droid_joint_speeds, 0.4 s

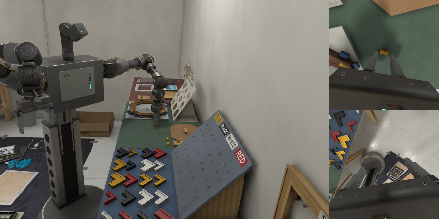R joints 147 45 -132 113 -78 34 147, 450 -374 1171, 0 0 -100, 0 -100 0, 110. L joints 86 100 -113 120 -65 -13 -52, 234 567 848, 0 0 -100, 35 -94 0, 34. Torso joints 757. Base. Camera 1445 -761 1643, -61 70 -37, 74 67 5

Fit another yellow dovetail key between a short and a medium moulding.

[0.00, 0.00, 0.00, 0.00, 0.00, 0.00, 0.00, 0.00, -0.07, -0.07, -0.10, -0.05, 0.16, -0.08, -0.01, 0.69, 0.000, 0.000, 0.000, 0.000]
